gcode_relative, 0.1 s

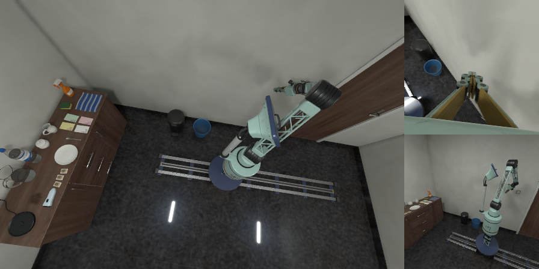R 721 -4 423, 40 43 -81, 85 -51 15, 0. Base. Camera -502 399 1627, 37 5 -93, 39 -91 10

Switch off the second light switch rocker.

G91 G1 X0.0 Y0.0 Z0.0 A0.0 B0.0 C0.0 S1.3
M100 (base) 1.0 -5.9 -1.6
